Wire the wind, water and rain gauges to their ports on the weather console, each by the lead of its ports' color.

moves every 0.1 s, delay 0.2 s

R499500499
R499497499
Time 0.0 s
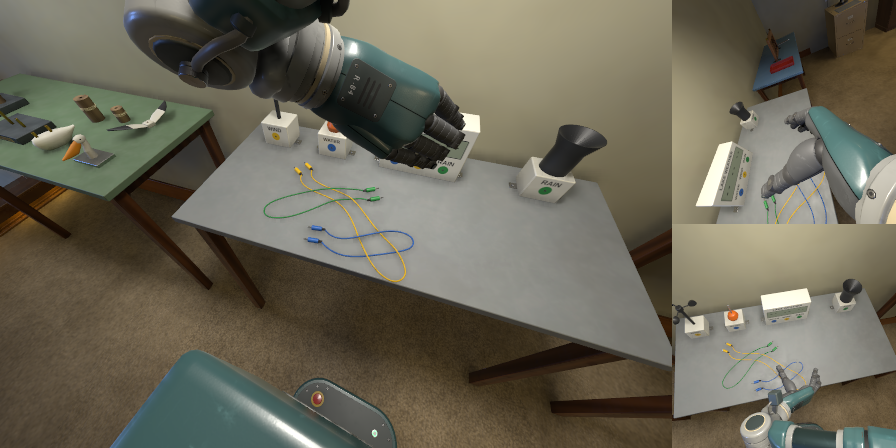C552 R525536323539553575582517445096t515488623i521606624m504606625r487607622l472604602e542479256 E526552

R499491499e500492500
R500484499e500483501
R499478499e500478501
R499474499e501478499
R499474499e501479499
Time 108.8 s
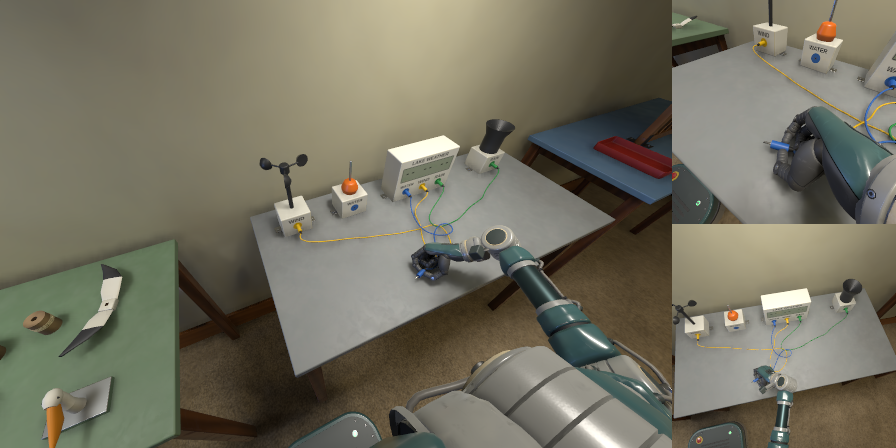C548 R564658346460586468438500578001t518534606i519557608m507544567r491540559l479539554e604608262 E476548

hold
R500498499
Rm500501500r500502499l500501499
hold
R499500499
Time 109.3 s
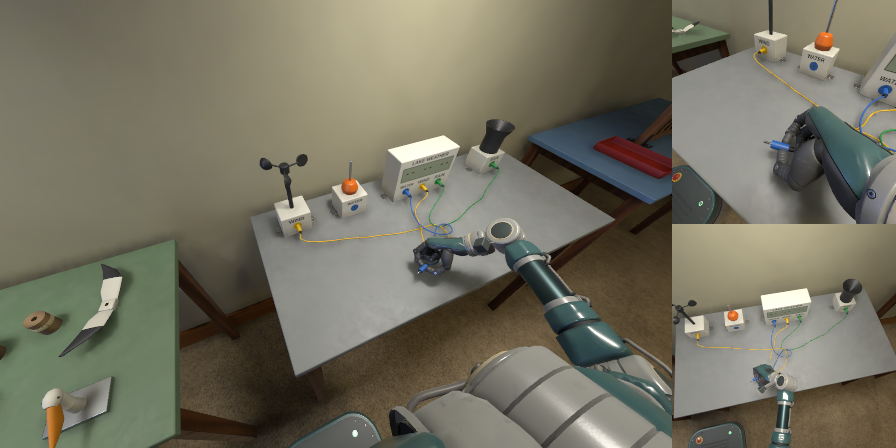C548 R564652346460586468438500578001t518534606i518557608m507544564r490541558l479540552e605606262 E476548

R497499501500503500500
R493499505500507500500
R489498509500513499500
R484498514500520499500e499503493
R481498517500524499500
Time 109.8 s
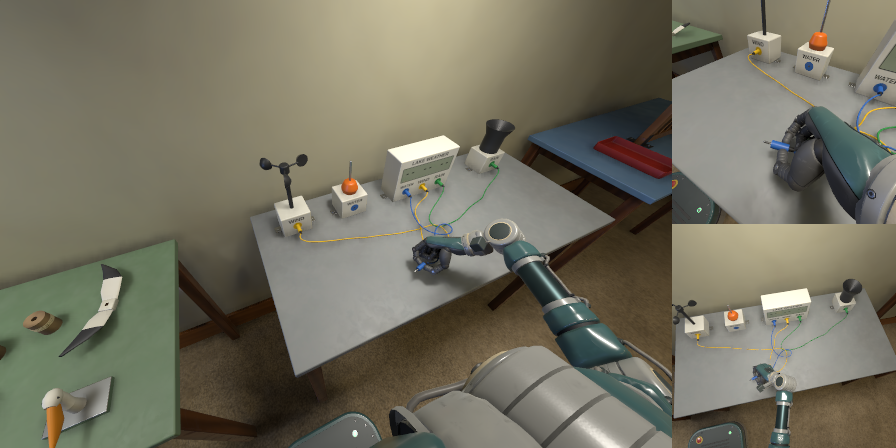C548 R562652347458586471444500583002t518534606i518557608m507545564r490543557l478541551e605606261 E476548

R480498518500525500500i501495497
R480497519501525500500t500504498
R479497518501526499500t500505497i501494496m500500499r500500499
R479496519500526499500t501506497i502493496
R479497519500526500500t501507497i502492496
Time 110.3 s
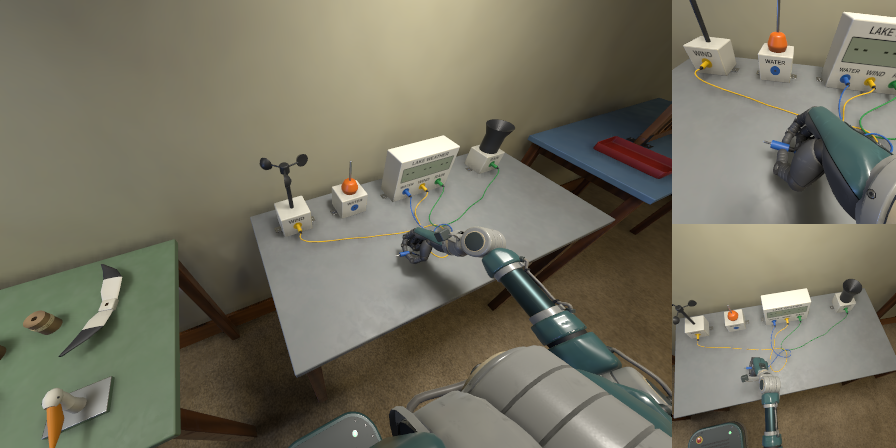C548 R552651358450586492484500599002t518534606i518557608m507545564r490543557l478541551e604609258 E476548

R479498520501526500500t501506497i501493496e464534505
R479498520500526500500t501507497i501492496
R480498520500526499500t501506497i501493496
R480499520500526499500t501507497
R481500520500527499500t501508496i501491495
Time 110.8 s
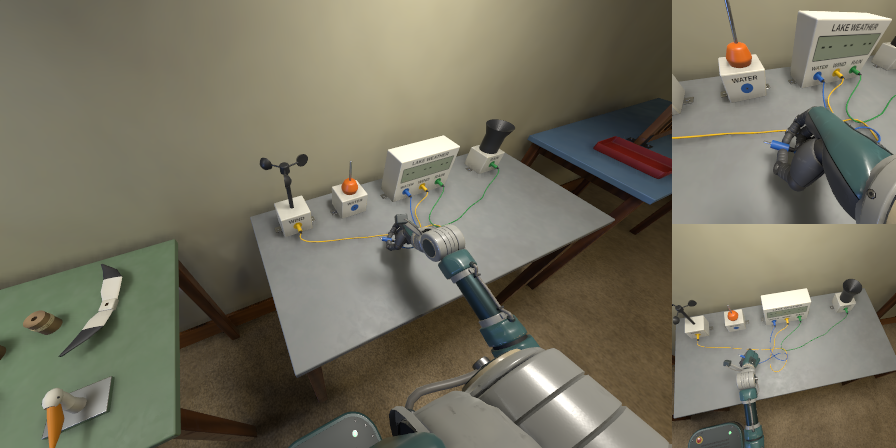C548 R541650370451586516532500595001t518534606i519556608m507545563r490543556l478541551e589623261 E476548

R481500521500527499500
R481501521500526499500t501509496i501490495
R482502521500525499500
R484504522500525499500
R485506523500526499500e462494530
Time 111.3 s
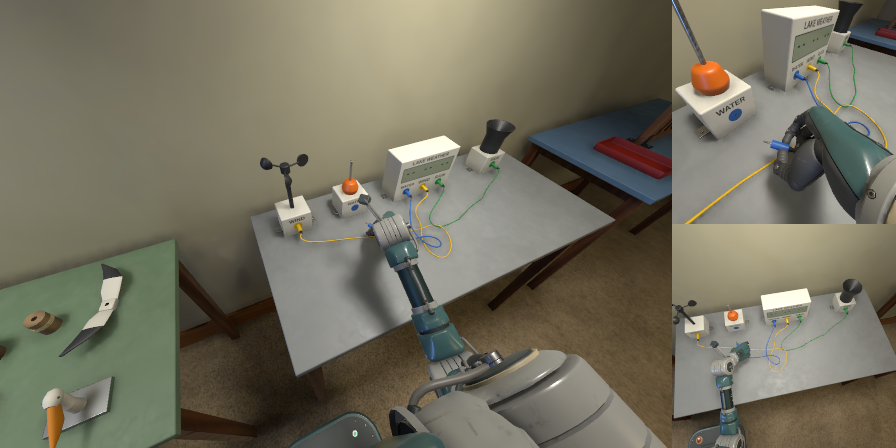C548 R531650382465586537573501569001t518534606i519556608m507545563r490543556l478541551e560635270 E476548

R486506521500521499500e480489532
R490505519500513499500t501508497i502492496e493488529
R494504513500506499500t500505498i501495497e499491520
R498501505500502500500t501504499i501496498e501496509
Re501499502
